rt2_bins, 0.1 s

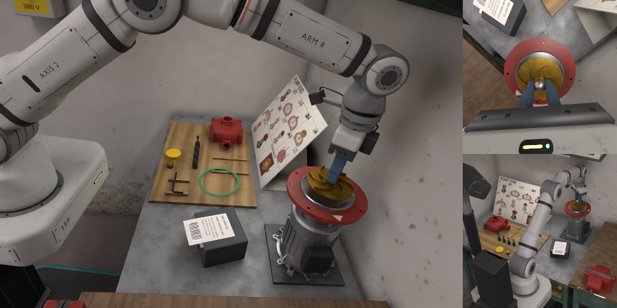R 733 45 284, 0 0 -100, 49 87 0, 22. Base. Camera 507 -429 637, 1 82 -58, 99 7 11

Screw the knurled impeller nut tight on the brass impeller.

0 128 128 128 128 128 87 255 128 128 128
